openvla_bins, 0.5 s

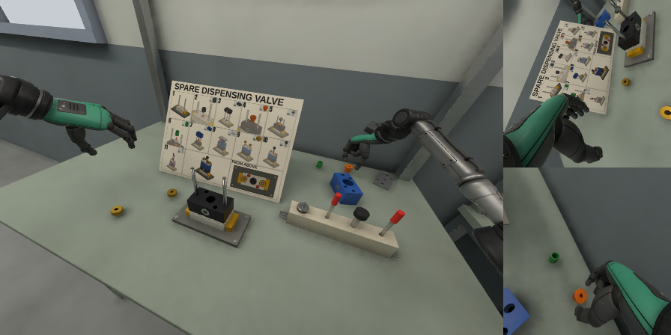R 377 -20 639, -5 84 54, -25 -53 81, 28, tips 15 17 125, 15 76 125, 6 44 74, -10 40 66, -22 39 60. L -364 -54 441, -17 52 84, -89 29 -36, 70, tips 15 -5 125, 21 -89 126, 4 -89 125, -12 -90 122, -28 -91 109. Base. Head -16 22. Camera 377, 7 -81 -59

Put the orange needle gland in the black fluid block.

127 136 134 128 128 128 44 128 134 128 128 123 128 128 128 128 128 128 128 128 128 128 128 128 128 128 128 128 185 128 128 128 128 128 128 128 128 128 128 128 128 128 128 128 128 128 128 128 128
